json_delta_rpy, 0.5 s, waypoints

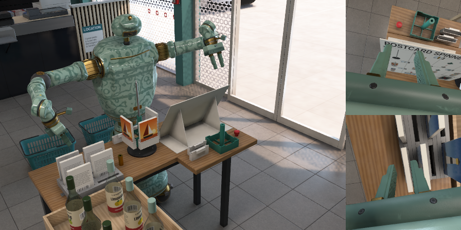R 461 -549 975, -2 36 -93, 100 4 0, 26. L 520 320 1141, 46 0 -89, 0 -100 0, 40. Base. Camera 1816 -949 1772, -72 52 -46, 60 80 -3

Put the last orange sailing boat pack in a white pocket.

{"right": {"position": {"x": 2.5, "y": -5.0, "z": -79.2}, "rotation": {"roll": -0.1, "pitch": -0.5, "yaw": -2.1}}, "left": {"position": {"x": 0.2, "y": 0.4, "z": -0.2}}, "base": {"forward": 0.1, "left": 0.0, "turn_left": 0.0}}
